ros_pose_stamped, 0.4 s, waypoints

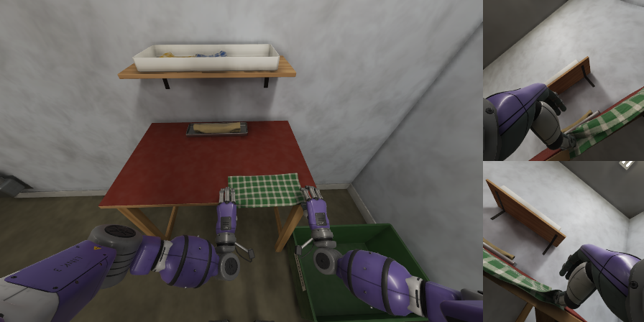R 446 -242 35, 90 3 -44, 44 1 90, 34, tips 15 21 124, 21 70 125, 4 71 125, -12 71 122. L 432 40 36, 90 3 -44, -44 -1 -90, 53, tips 15 -13 125, 21 -80 126, 4 -80 126, -12 -80 122. Base. Head 0 46. Camera 103 0 581, 70 0 -72, 0 -100 0
right_pose: {position: {x: 0.4463, y: -0.2416, z: 0.0346}, orientation: {x: 0.591, y: 0.608, z: 0.381, w: 0.370}}
right_gripper: {position: 0.0344}
right_thumb: {thumb_x: 0.0149, thumb_y: 0.0214, thumb_z: 0.1242}
right_index: {index_x: 0.0208, index_y: 0.0702, index_z: 0.1253}
right_middle: {middle_x: 0.0041, middle_y: 0.0713, middle_z: 0.1251}
right_ring: {ring_x: -0.0124, ring_y: 0.0713, ring_z: 0.1219}
left_pose: {position: {x: 0.4325, y: 0.0396, z: 0.0363}, orientation: {x: -0.608, y: 0.591, z: -0.368, w: 0.381}}
left_gripper: {position: 0.0525}
left_thumb: {thumb_x: 0.0147, thumb_y: -0.0127, thumb_z: 0.1249}
left_index: {index_x: 0.0210, index_y: -0.0805, index_z: 0.1256}
left_middle: {middle_x: 0.0041, middle_y: -0.0801, middle_z: 0.1255}
left_ring: {ring_x: -0.0125, ring_y: -0.0797, ring_z: 0.1220}
base: {forward: 0.0000, left: 0.0000, turn_left: 0.000}
head: {pan: -0.001, tilt: 0.798}

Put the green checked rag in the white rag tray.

right_pose: {position: {x: 0.4470, y: -0.2774, z: 0.0428}, orientation: {x: 0.592, y: 0.609, z: 0.379, w: 0.367}}
right_thumb: {thumb_x: 0.0151, thumb_y: 0.0223, thumb_z: 0.1243}
right_index: {index_x: 0.0207, index_y: 0.0713, index_z: 0.1252}
right_middle: {middle_x: 0.0041, middle_y: 0.0721, middle_z: 0.1244}
right_ring: {ring_x: -0.0124, ring_y: 0.0721, ring_z: 0.1220}
left_pose: {position: {x: 0.4075, y: 0.0398, z: 0.0427}, orientation: {x: -0.608, y: 0.591, z: -0.369, w: 0.381}}
left_gripper: {position: 0.0537}
left_thumb: {thumb_x: 0.0146, thumb_y: -0.0123, thumb_z: 0.1249}
left_index: {index_x: 0.0215, index_y: -0.0805, index_z: 0.1255}
left_middle: {middle_x: 0.0038, middle_y: -0.0817, middle_z: 0.1255}
left_ring: {ring_x: -0.0125, ring_y: -0.0811, ring_z: 0.1214}
